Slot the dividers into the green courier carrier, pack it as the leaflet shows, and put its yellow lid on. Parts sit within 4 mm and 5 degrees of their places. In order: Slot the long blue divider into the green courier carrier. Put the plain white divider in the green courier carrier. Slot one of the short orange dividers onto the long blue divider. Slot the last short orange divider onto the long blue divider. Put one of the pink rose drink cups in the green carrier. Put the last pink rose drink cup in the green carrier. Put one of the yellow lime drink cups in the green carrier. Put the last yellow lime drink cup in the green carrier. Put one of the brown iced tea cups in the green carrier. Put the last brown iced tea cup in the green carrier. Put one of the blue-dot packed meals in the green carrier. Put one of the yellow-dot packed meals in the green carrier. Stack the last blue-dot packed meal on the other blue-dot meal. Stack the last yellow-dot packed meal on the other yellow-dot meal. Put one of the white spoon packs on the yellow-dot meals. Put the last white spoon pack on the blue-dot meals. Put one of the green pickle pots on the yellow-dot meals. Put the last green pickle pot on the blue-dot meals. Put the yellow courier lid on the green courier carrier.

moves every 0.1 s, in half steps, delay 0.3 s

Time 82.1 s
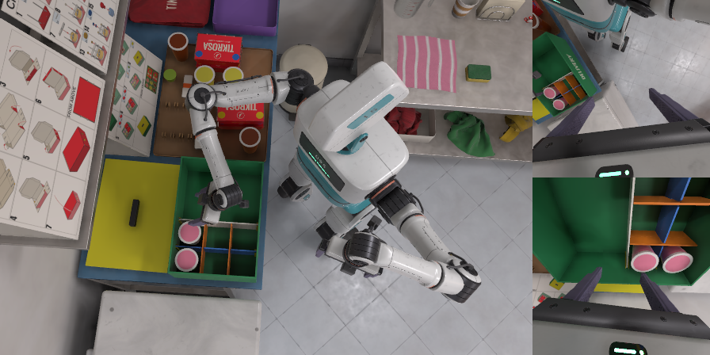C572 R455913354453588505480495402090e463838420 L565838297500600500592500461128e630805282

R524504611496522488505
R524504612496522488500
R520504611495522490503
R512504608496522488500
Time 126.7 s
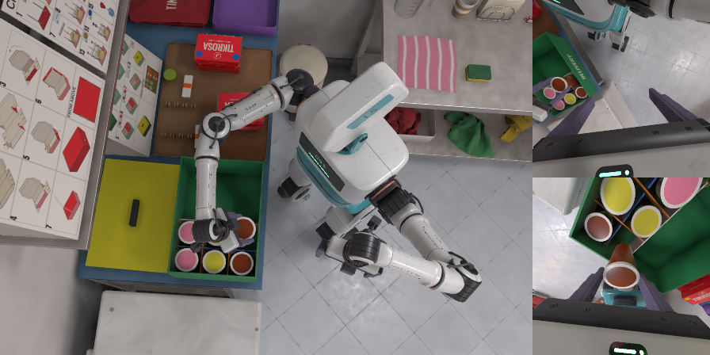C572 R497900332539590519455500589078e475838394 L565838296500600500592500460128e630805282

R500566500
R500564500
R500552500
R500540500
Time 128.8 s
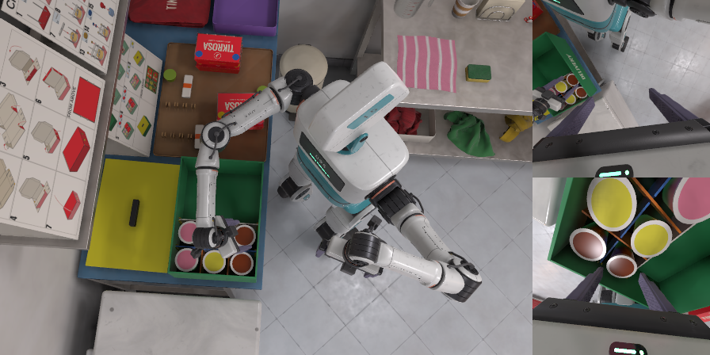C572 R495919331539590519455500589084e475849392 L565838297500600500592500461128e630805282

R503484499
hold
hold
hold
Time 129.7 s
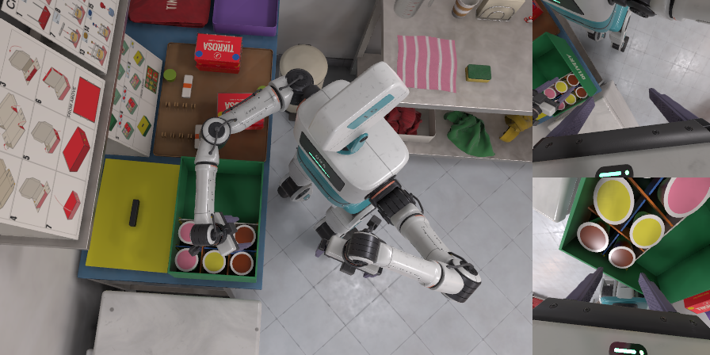C572 R494910332539590519457500590084e475844394 L563838297500600500591500459128e628805281

L497500501 B500500435
B500500431
B500500432
R499498502 B500500437
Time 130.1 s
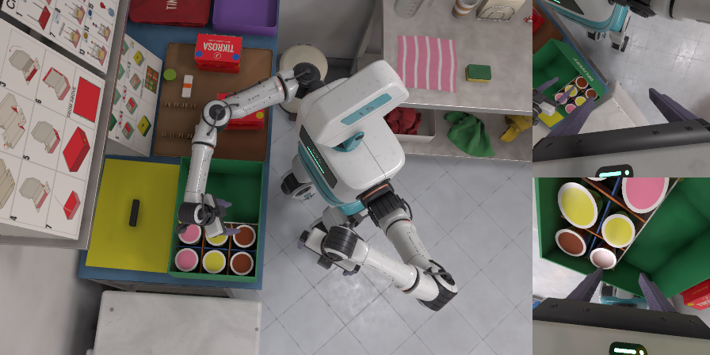C572 R486911346541590513470500595084e475844407 L549838301500600500585500447128e614805277

R500498500 B500500446
B500500459
B500500474
B500500489
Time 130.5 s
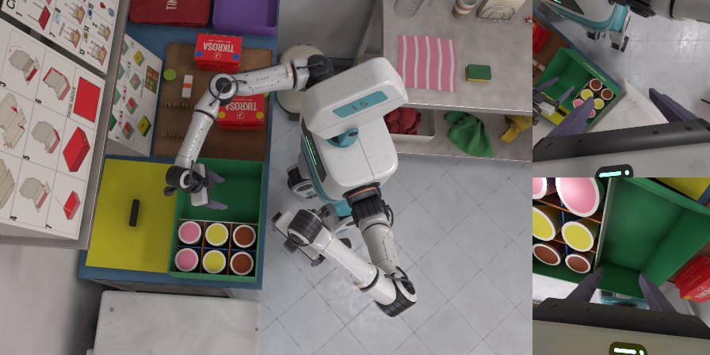C572 R477911369543590504491500600084e481844433 L529838311500600500571500429128e585805273

R501500496 L503500499
hold
hold
hold
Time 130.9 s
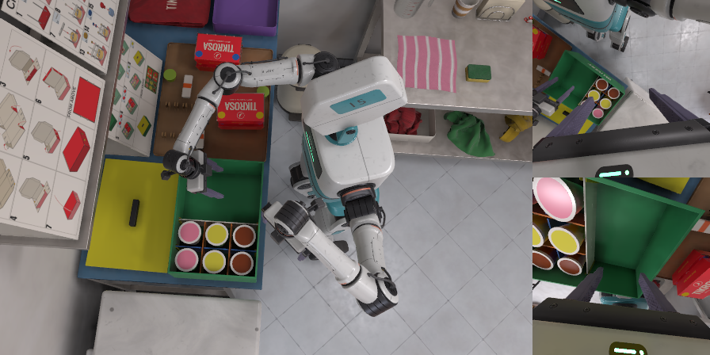C572 R476910373543590502496500600084e483844438 L526838313500600500567500426128e579805273

R500500525496486499503 L489500477500492500500
R500500549494472498508 L479500452500484500500e507502498
R498500561492468497500 L475500440500482500500e512498502
R499500563492466497512 L476500441500482500500e512496502
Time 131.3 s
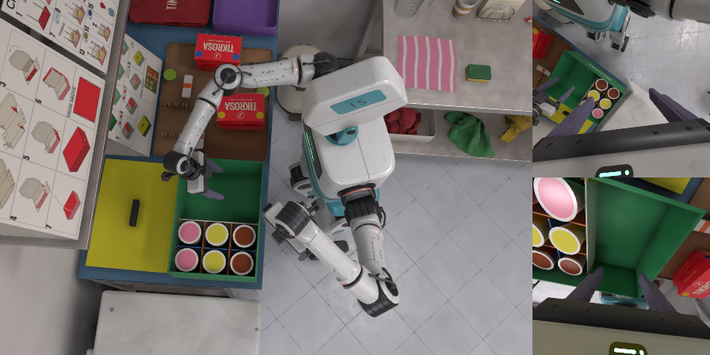C572 R476910375544590503492501600084e483844439 L525837311500600500569500428128e579806273

R498500565492464497500 L483500452498484499500e508498501
R498500565492464497504 L489500466497490501500e504498501
R498502565492464497500 L495500483e502498501
R498500565492464497504
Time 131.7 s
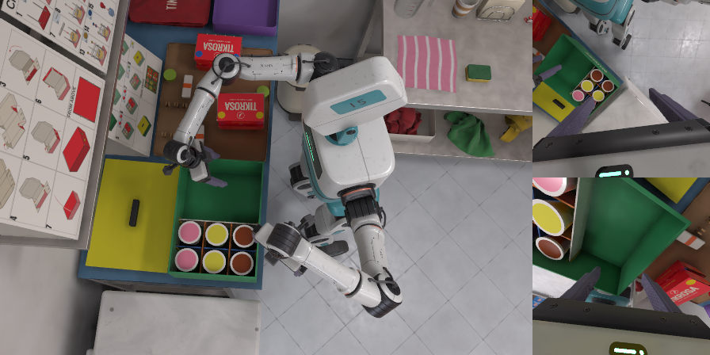C572 R476911387544590508470506595096e482844446 L520838300500600501577500437128e581805273

R499500563492464497500 L500500500
R497502563492464497504
R496500564492464497500
R496500564492466497504
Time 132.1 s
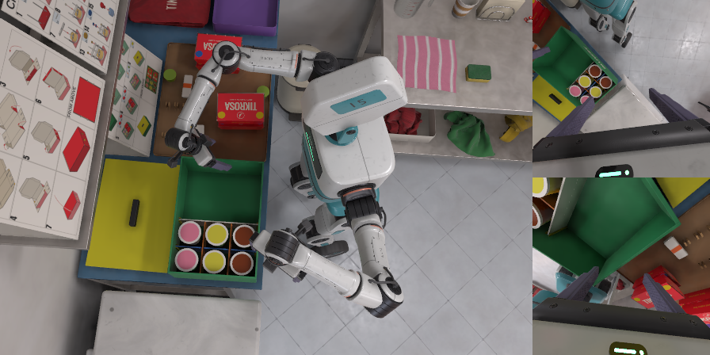C572 R475911401542590514445513583104e482844457 L519838297500600500579500439128e582805273

R496500564492466497500e510490544
R497502563492464497504e513476541
R497502563492464497500
R499500563492464497505
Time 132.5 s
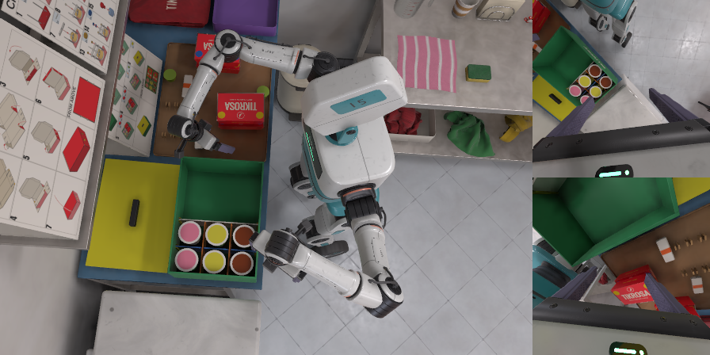C572 R474911417539590520424519561112e484843469 L519838297500600500579500439128e581805273

R496500564492464497500
R496500564492464497504
R497502563492466497500
R497502563492466497503
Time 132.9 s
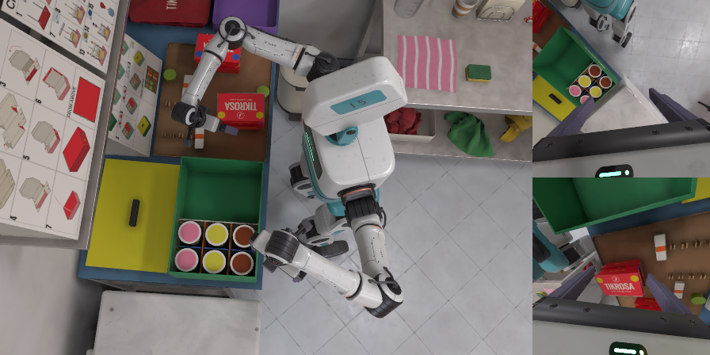C572 R474911431534591524410524537121e487841480 L519838297500600500579500439128e581805273

R495500562492464497500
R495500562492464497500
R497500563492464497500
R497502563492464497500e533498546
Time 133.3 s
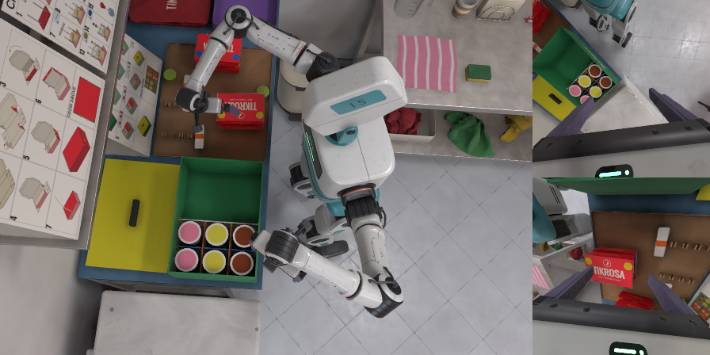C572 R473912443530592527405527513128e491842488 L519838297500600500579500439128e581805273

R497502563492466497500
R495502562492466497500
R495500562492464497500
R497500563494464498500
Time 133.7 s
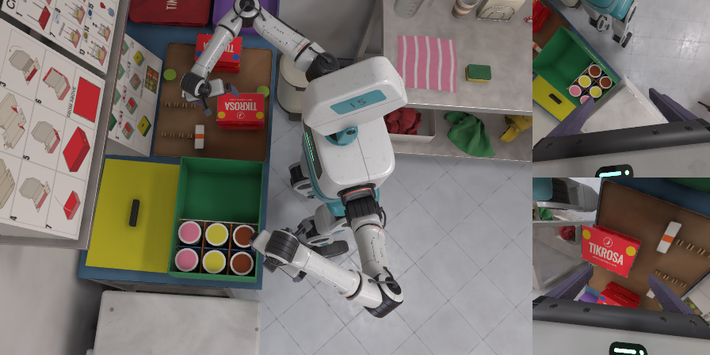C572 R472912459523593528406529482128e500843501 L519838297500600500579500439128e581805273

R497502563494464498500
R495502562492464497500
R496502560492464497500
R497502563492466497500
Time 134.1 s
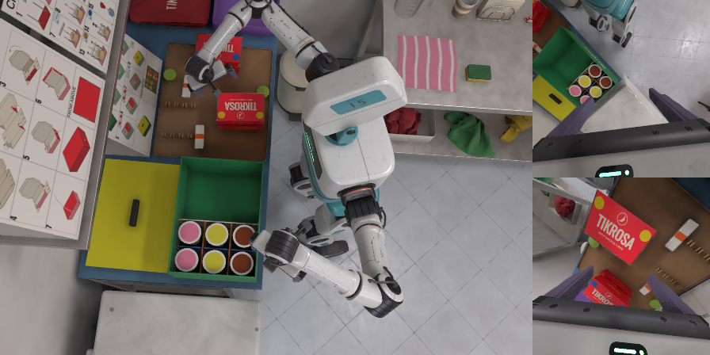C572 R472912470517594528413528459128e506844508 L519838297500600500579500439128e581805273

R496502571492466497500
R495502579492466499500
R496502583494466500500
R496504583494464498500
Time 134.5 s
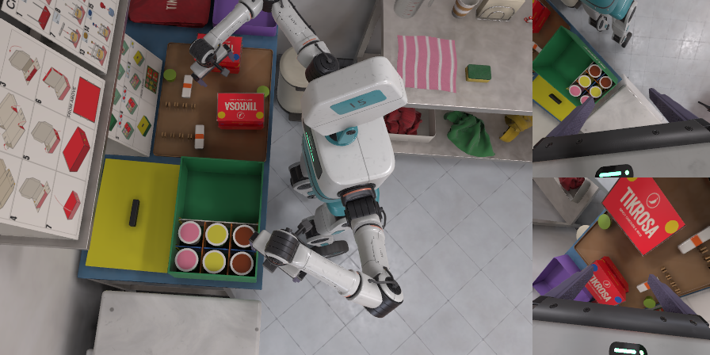C572 R471913486512596525431526433128e519848519 L519838297500600500579500439128e581805273

R496506577492464497500
R497508569492464497500
R498508561494464498500
R497508550494464498500
